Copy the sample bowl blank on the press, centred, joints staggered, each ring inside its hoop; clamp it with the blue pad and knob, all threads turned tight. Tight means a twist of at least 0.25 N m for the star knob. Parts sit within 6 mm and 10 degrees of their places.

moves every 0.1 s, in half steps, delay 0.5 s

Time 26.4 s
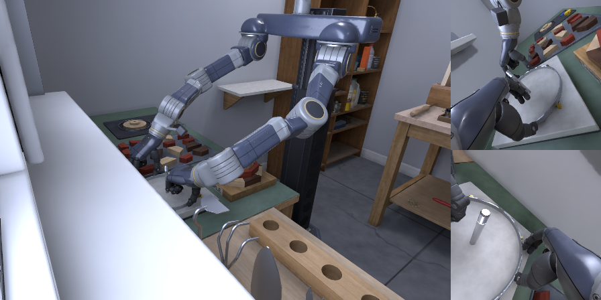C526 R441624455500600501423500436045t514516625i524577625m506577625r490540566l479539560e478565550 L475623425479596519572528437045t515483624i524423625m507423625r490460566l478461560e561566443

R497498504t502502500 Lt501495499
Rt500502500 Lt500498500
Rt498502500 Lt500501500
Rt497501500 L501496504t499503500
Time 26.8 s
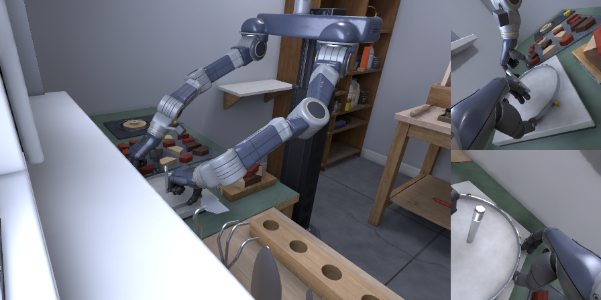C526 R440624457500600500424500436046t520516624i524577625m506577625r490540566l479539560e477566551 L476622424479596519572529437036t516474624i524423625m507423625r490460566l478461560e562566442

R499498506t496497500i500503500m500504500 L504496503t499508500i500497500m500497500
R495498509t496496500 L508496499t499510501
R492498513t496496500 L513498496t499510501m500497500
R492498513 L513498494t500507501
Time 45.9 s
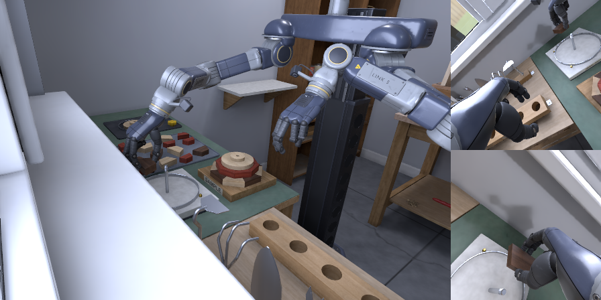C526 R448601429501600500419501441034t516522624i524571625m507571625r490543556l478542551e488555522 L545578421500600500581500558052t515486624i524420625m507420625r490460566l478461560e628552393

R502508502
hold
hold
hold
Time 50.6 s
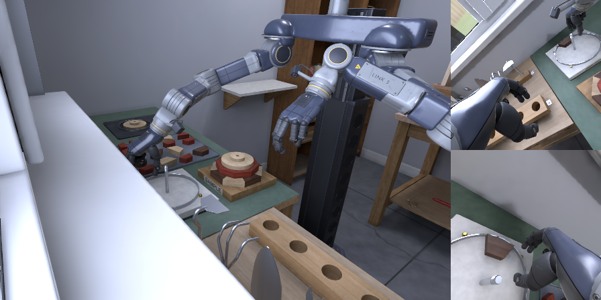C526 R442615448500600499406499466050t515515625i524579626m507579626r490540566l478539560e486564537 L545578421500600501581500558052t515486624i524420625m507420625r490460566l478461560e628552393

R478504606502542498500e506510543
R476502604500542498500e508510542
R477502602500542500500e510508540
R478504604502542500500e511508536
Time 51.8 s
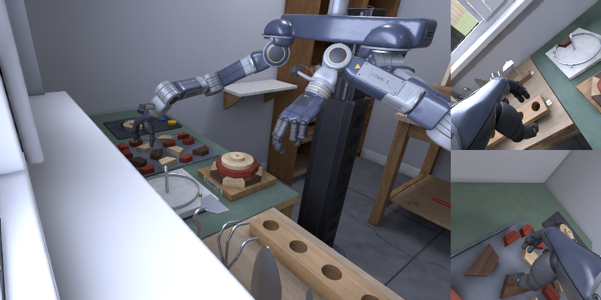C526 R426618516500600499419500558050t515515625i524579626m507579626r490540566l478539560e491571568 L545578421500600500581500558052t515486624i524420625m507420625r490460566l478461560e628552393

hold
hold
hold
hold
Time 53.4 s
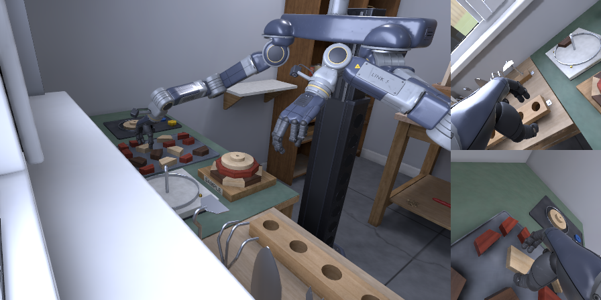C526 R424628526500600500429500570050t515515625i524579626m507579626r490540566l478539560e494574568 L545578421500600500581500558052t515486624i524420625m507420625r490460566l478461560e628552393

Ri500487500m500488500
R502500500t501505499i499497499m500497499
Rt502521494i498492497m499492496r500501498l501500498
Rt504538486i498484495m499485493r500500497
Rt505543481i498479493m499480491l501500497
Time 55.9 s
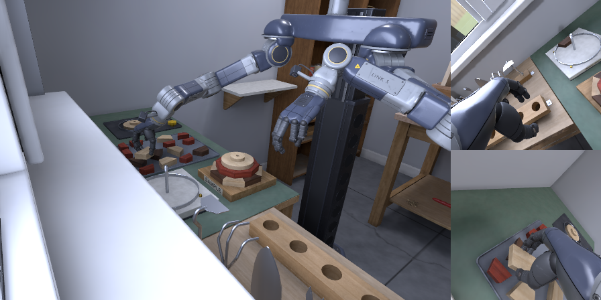C526 R435616483500600501412500547033t514524624i524572625m507572625r490542556l478542551e487567544 L545578421500600500581500558052t515486624i524420625m507420625r490460566l478461560e628552393

R524492405498482500500
R519498428500486500500
R512506457500492502500
R505506482498496502500
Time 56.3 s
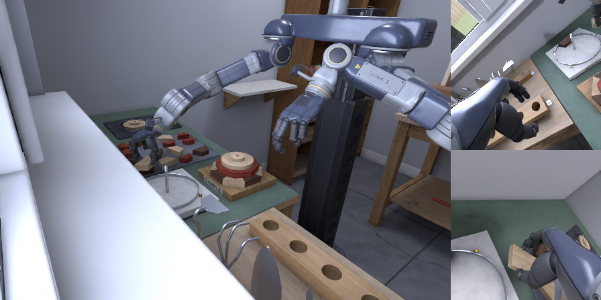C526 R441614459500600501406500533033t514524624i524572625m507572625r490542556l478542551e489563526 L545578421500600500581500558052t515486624i524420625m507420625r490460566l478461560e628552393

Rt505540483i497478493r499501500
hold
hold
hold
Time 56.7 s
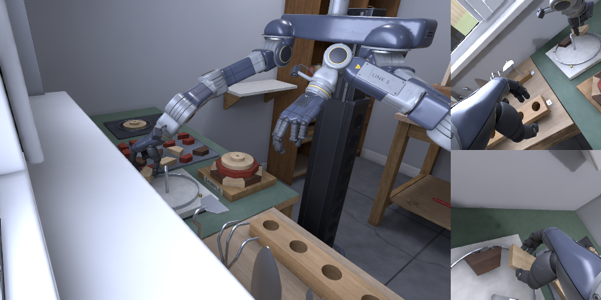C526 R445615443500600501403500523033t514524624i524572625m507572625r490542556l478542551e494560513 L545578421500600500581500558052t515486624i524420625m507420625r490460566l478461560e628552392

hold
R501500504
hold
R501498504
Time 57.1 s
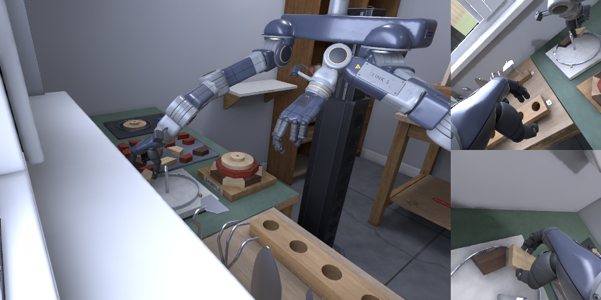C526 R445615442500600500403500523033t514523624i524572625m507572625r490543556l478542551e494560512 L545578421500600500581500558052t515486624i524420625m507420625r490460566l478461560e628552393

hold
hold
R499502504
R499506504500502500500
R499512504
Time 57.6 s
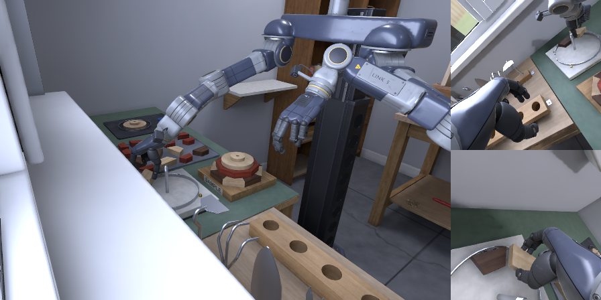C526 R445615443500600500403500523033t514523624i524572625m507572625r490543556l478542551e494560513 L545578421500600500581500558052t515486624i524420625m507420625r490460566l478461560e628552393

R502520502
R502522502
R502520502
R500514502
R500506502
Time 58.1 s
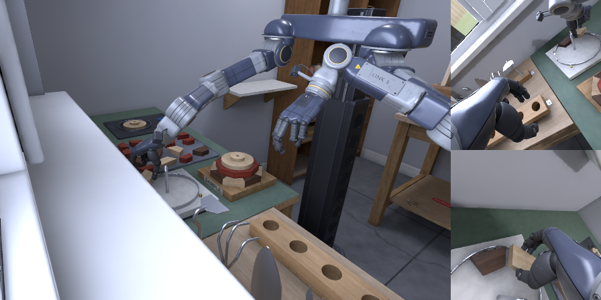C526 R445617443500600500403500524033t514523624i524572625m507572625r490543556l478542551e495560512 L545578421500600500581500558052t515486624i524420625m507420625r490460566l478461560e628552393

R498502500500494500500
R496500497500488500500t504532489i498483496m499484495
R498500498500490500500t501511498i499494499m500494499
Rt500499500i500501500m500501500
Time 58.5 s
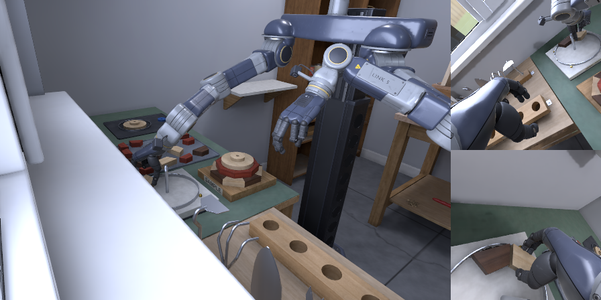C526 R445621443500600500403500524033t514523624i524572625m507572625r490543556l478542551e496562512 L545578421500600500581500558052t515486624i524420625m507420625r490460566l478461560e628552393

Rt500498500i500502500m500502500
Rt500498500i500503500m500503500
Rt500497500i500504500m500504500
Rt500494500i500505500m500504500r500498504l501498503
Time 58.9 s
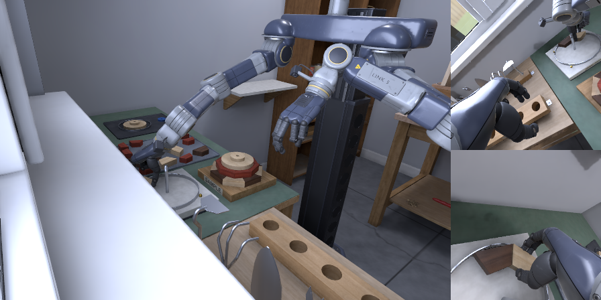C526 R444622442500600500402500518034t514523624i524572625m507572625r490543556l478542551e496562512 L545578421500600500581500558052t515486624i524420625m507420625r490460566l478461560e628552393

R499498504t501496500i500506500m500501500r500499504l501497505
Rt501498500i500501500r500498507l501498506
Rt501501500i500498500m500499500
Rt500501500i500497500r500500503l500500504
Rr500500502l500500502
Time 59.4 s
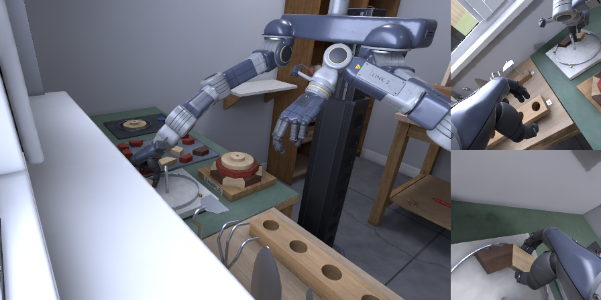C526 R444622442500600500402500518042t514519625i524576625m507577626r490543556l478542551e496562512 L545578421500600500581500558052t515486624i524420625m507420625r490460566l478461560e628552393

Ri500499500r500500502l500500502
R502494502
R501476504r500500502
R502458510498498500500t500497500i500503500m500503500e483486518
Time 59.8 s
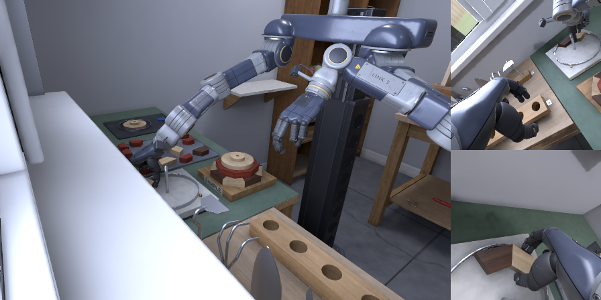C526 R444622442500600500402500518045t515517624i524577625m507577625r490541563l479539557e496562512 L545578421500600500581500558052t515486624i524420625m507420625r490460566l478461560e628552393

R505464535500488500500e470498554
R509480562500476500500t500498500e466520590
R513496589500466498500e471534625
R517502606500460498500e483536643
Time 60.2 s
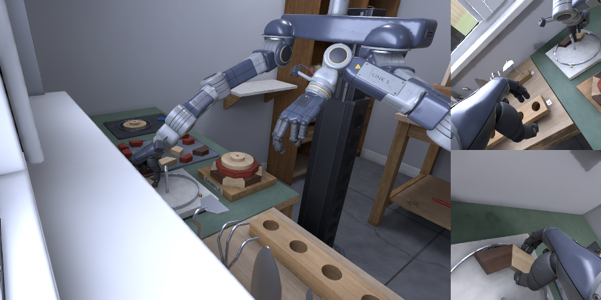C526 R444620442500600500402500517045t515517624i524577625m507577625r490541565l478539559e495562513 L545578421500600500581500558052t515486624i524420625m507420625r490460566l478461560e628552393

R518506612500456500500e498534647
R518506610500456500500e513528645
R518506610500456498500e528522640
R520506610500456498500e540514635
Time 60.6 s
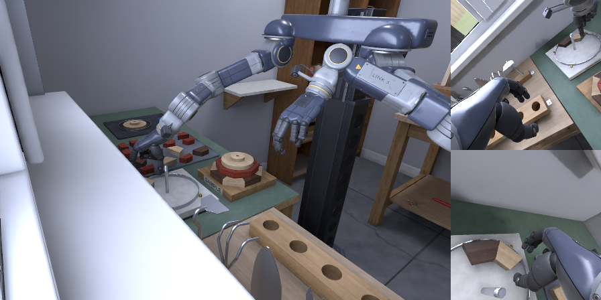C526 R446615454500600500400500501050t515515624i524579625m507580625r490541566l478539559e488565532 L545578421500600501581500558052t515486624i524420625m507420625r490460566l478461560e628552393

R520504610500456500500e551504629
R518504610500458500500e559494620
R518506610500458498500e562484610
R516506610500456498500e564472601
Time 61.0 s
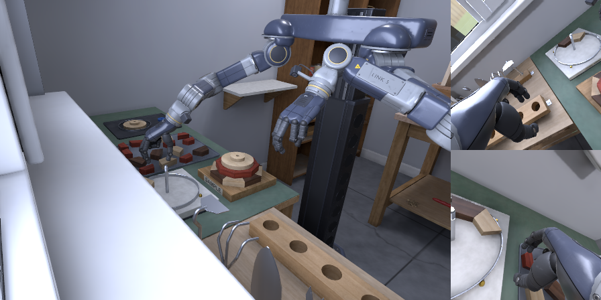C526 R449616478500600500405500469050t515515624i524579625m507580625r490541566l478539559e490571564 L545578421500600501581500558052t515486624i524420625m507420625r490460566l478461560e628552393

R515504605500458498500e562466586
R514504593500464500500e555468567
R511514564500476500500e537482540
R505522535500486500500
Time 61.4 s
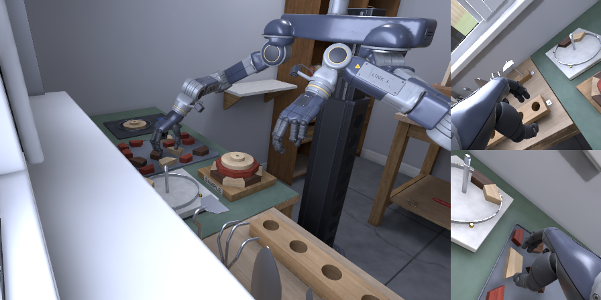C526 R453617501500600500420499440050t515515624i524579625m507580625r490541566l478539559e503571591 L545578421500600500581500558052t515486624i524420625m507420625r490460566l478461560e628552393

R502516514
hold
hold
hold
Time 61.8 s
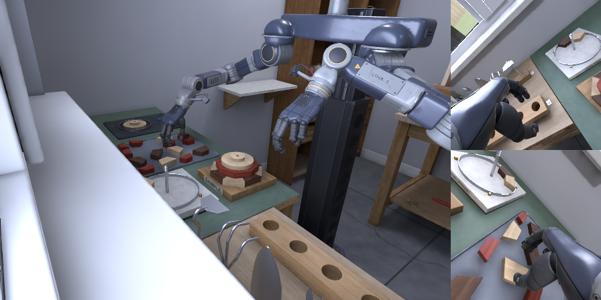C526 R456619521499600499438499421050t515515624i524579625m507580625r490541566l478539559e515565606 L545578421500600500581500558052t515486624i524420625m507420625r490460566l478461560e627552393

hold
hold
R502498498
hold
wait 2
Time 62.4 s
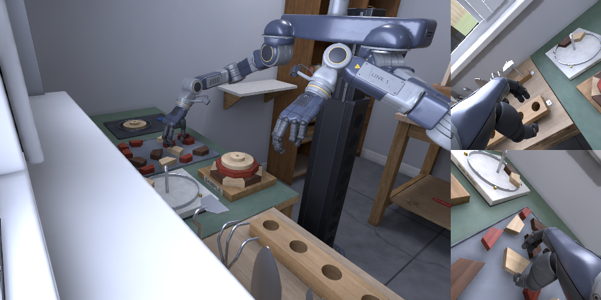C526 R456622522500600499440499420050t515515624i524579625m507580625r490541566l478539559e517565607 L545578421500600500581500558052t515486624i524420625m507420625r490460566l478461560e627552392

R502514500
R502528500502500498500
R500532498
R500526498
R502516500
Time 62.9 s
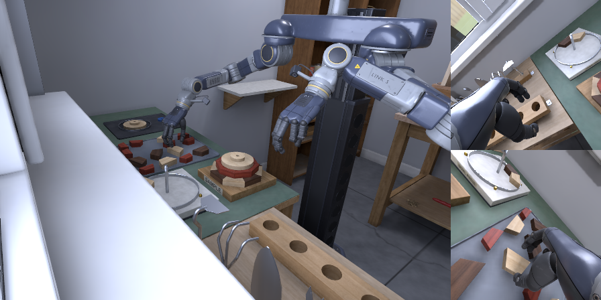C526 R456621522500600500440499420050t515515624i524579625m507580625r490541566l478539559e517565607 L545578421500600500581500558052t515486624i524420625m507420625r490460566l478461560e627552392

hold
hold
Rt500505500i500496500m500495500
Rt500513500i500488500m500488500
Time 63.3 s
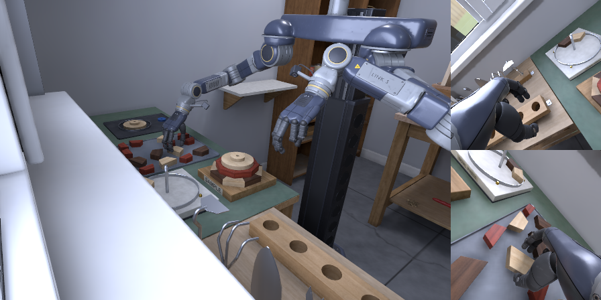C526 R456628522501600500440501420050t515515624i524579625m507580625r490541566l478539559e517568605 L545578421500600500581500558052t515486624i524420625m507420625r490460566l478461560e627552392

R502500500i500488500m500488500
Rt500504499i500498499m500498499
Rt502520495i499493498m499492497r500500498l501500499
Rt504536486i498485495m499485493r500500497l501500497
Rt505542482i497479494m499479492
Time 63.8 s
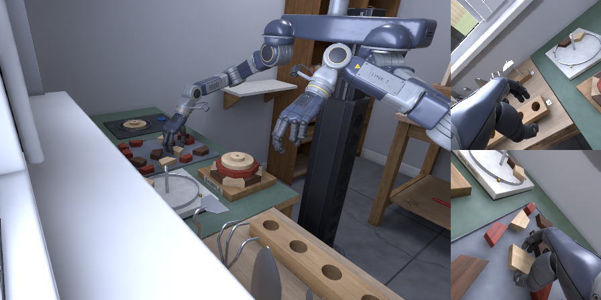C526 R456629522501600501440501420046t515517625i524578625m507577626r490541566l478539559e517569605 L545578421500600500581500558052t515486624i524420625m507420625r490460566l478461560e627552392

Rr500500497
Rt504541482i498476493m499477491r500500497l501500498
Rl501500498
Rr500500497l500500498
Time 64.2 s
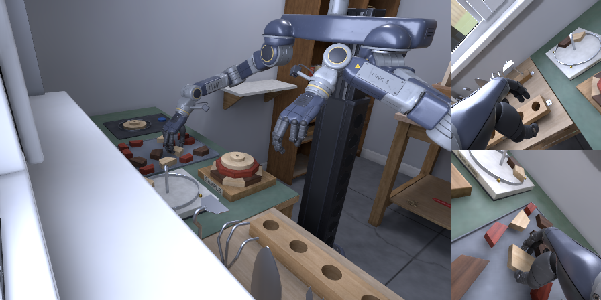C526 R456629522501600501440501420035t515522624i524573625m506573625r490541565l479539559e517569605 L545578421500600500581500558052t515486624i524420625m507420625r490460566l478461560e627552392

R502496500i497477493l500500498
R502478500
R502452500r500501497l500501498
R502424502e486460512
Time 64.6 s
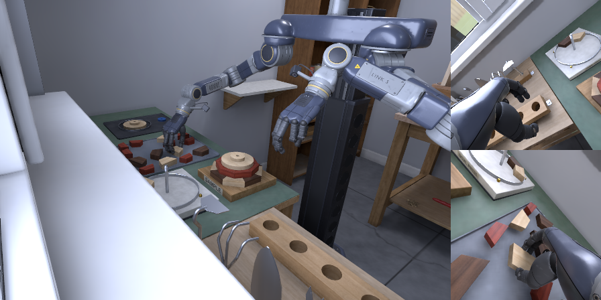C526 R456629522501600501440501420033t515524624i524573625m506572625r490540562l479540556e517569605 L545578421500600500581500558052t515486624i524420625m507420625r490460566l478461560e627552392

R500402498e480448513
R503396482m499478491r500501498l500501499e469450501
R504406462500498500500e457456488
R504438434500490500500e441468465
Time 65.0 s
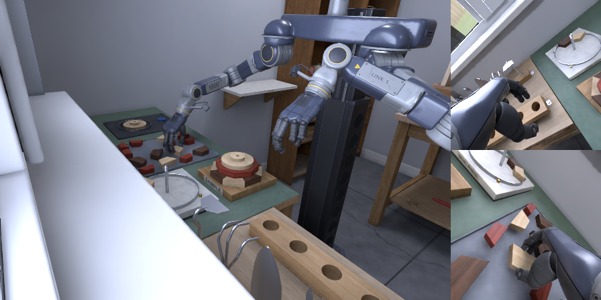C526 R456626522501600501440501420033t515524624i524572625m507572625r490540559l479540554e516567606 L545578421500600500581500558052t515486624i524420625m507420625r490460566l478461560e627552392

R504468408500482500500r500502499l500501499e429480445
R504484393500480500500e427488430
R504488391500482500500e433492423
R504490393498484500500e439492418
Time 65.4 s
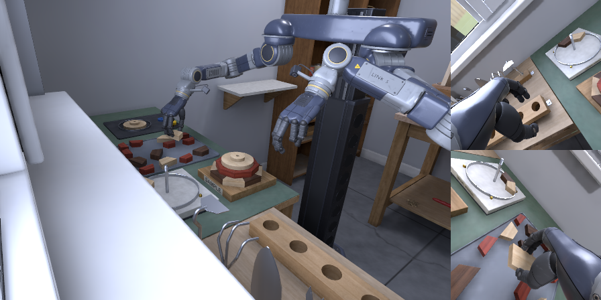C526 R456605519500600500440500420033t515524624i524572625m507572625r490541557l478541552e510556606 L545578421500600500581500558052t515486624i524420625m507420625r490460566l478461560e628552393

R504490393498484502500e446490415
R506492394500484502500e453492410
R506492394500484502500e460492405
R504490393498484502500e468492404
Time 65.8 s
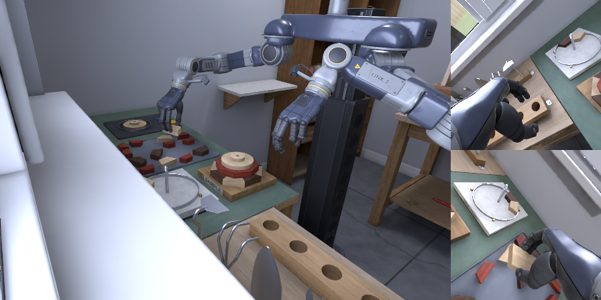C526 R457598499501600501451501413033t515524624i524572625m507572625r490543555l478542551e495553592 L545578421500600500581500558052t515486624i524420625m507420625r490460566l478461560e627552393

R504490393498484502500e475492399
R504492393500482500500t506541482e483492396
R504490393498482500500e490490391
R504490395498484502500
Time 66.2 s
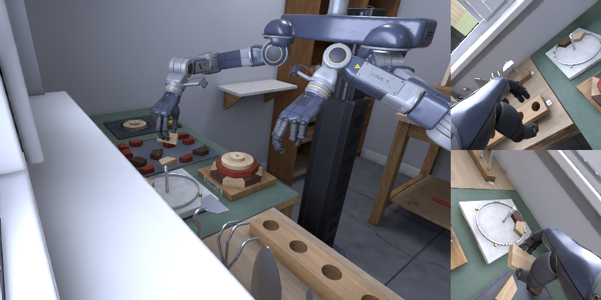C526 R457597475500600501462501407033t515524624i524572625m507572625r490543555l478542551e484550572 L545578421500600500581500558052t515486624i524420625m507420625r490460566l478461560e627552393

R503492397498484502500
R504498404500484502500
R505510416500486502500
R503532442498490502500
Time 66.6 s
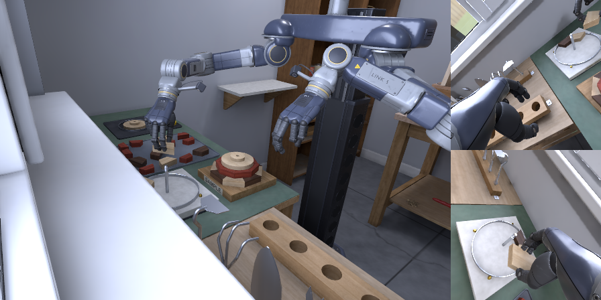C526 R458595451501600501475501403033t515524624i524572625m507572625r490543555l478542551e480548549 L545578421500600500581500558052t515486624i524420625m507420625r490460566l478461560e628552393

R499554469
R498564490e515526478
R500568500e512526488
R499560504
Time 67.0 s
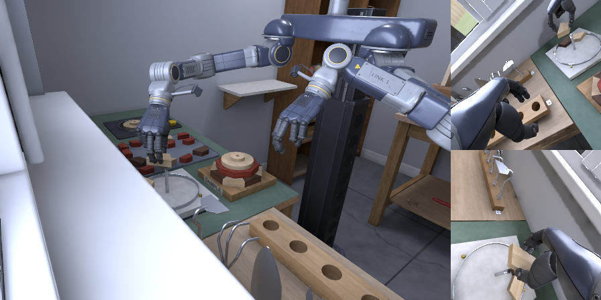C526 R459595429500600501487501401033t515524624i524572625m507572625r490543555l478542551e484547526 L545578421500600500581500558052t515486624i524420625m507420625r490460566l478461560e628552393

R501546504
R502524502
R502506502
hold
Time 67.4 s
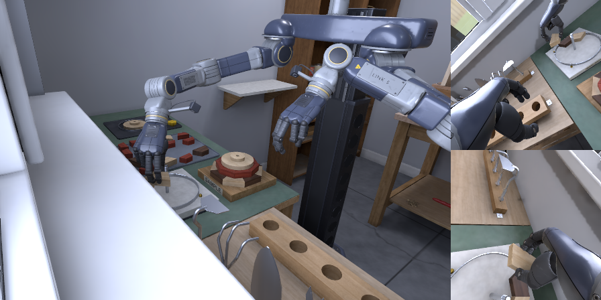C526 R459606422500600500490500401033t515524624i524572625m507572625r490543555l478542551e488553520 L545578421500600500581500558052t515486624i524420625m507420625r490460566l478461560e628552393

hold
hold
hold
R501498504
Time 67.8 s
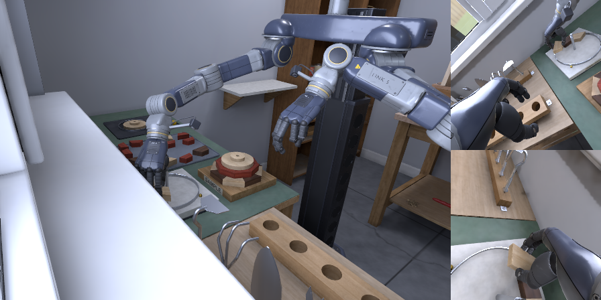C526 R459615422500600500490500401033t515524624i524572625m507572625r490543555l478542551e489556519 L545578421500600500581500558052t515486624i524420625m507420625r490460566l478461560e628552393

hold
R501498504
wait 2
R501498504
R501500506500498500500
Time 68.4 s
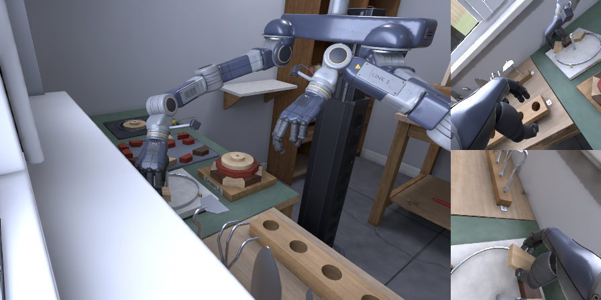C526 R459615422500600500490500401033t515524624i524572625m507572625r490543555l478542551e489556520 L545578421500600500581500558052t515486624i524420625m507420625r490460566l478461560e628552393

R501500506500496500500
R503502507
R503510505500498500500
R501518504
R502522502
R502520502
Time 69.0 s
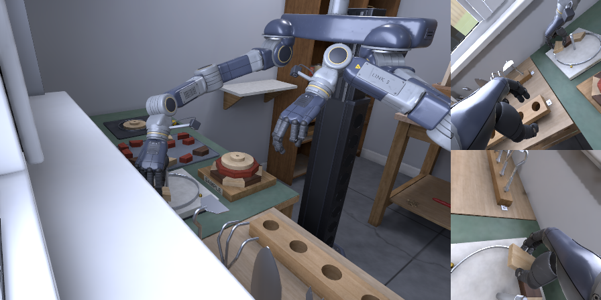C526 R459615423500600500491500400033t515524624i524572625m507572625r490543555l478542551e489556520 L545578421500600500581500558052t515486624i524420625m507420625r490460566l478461560e628552393

R502514502
R500508502500502500500
R496502501500510500500
R494498499500516500500t504532489i497483496m498483495
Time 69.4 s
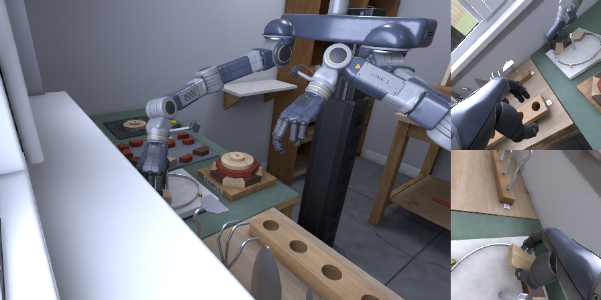C526 R459619423500600500492500400033t515524624i524572625m507572625r490543555l478542551e490558519 L545578421500600500581500558052t515486624i524420625m507420625r490460566l478461560e628552393

R494498501t501511498i499494499m499494499
R498498502498504500500t500499500i500501500m500501500
Rt500498500i501502500m501502500
Rt500498500i501503500m501503500
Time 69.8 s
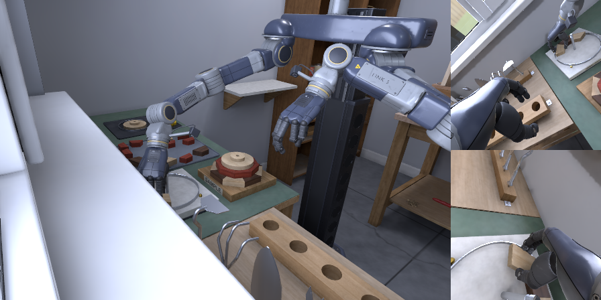C526 R458622423500600500489500401033t515524624i524572625m507572625r490543555l478542551e491559519 L545578421500600500581500558052t515486624i524420625m507420625r490460566l478461560e628552393

Rt500497500i500504500m501504500
Rt500494500i500504500m500504500r500498504l501498503
Rt500496500i499502500m499502500l501497505
Rt500498500i499499500m499499500r500498507l501497505
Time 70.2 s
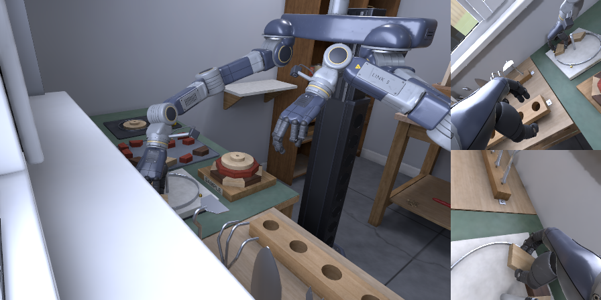C526 R457622422500600500484500401038t515521625i524574625m507574626r490543555l478542551e491559519 L545578421500600500581500558052t515486624i524420625m507420625r490460566l478461560e628552393

Rt500501500l500499505
Rr500500502
Rr500500502l500500503
Rr500500502
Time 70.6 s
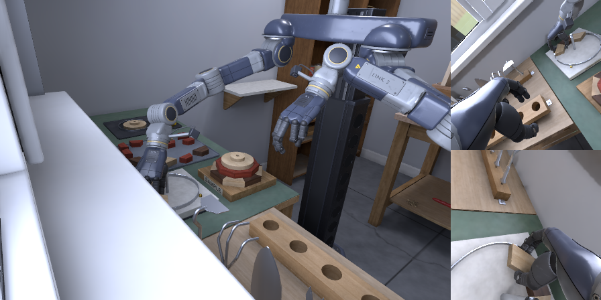C526 R457622422500600500484500401047t515516625i524578625m507578626r490542558l478540553e491559519 L545578421500600500581500558052t515486624i524420625m507420625r490460566l478461560e628552393

R502494502
R502476502r500500502
R502452502
R502422502r500499501e482460509
R503400505e480448513
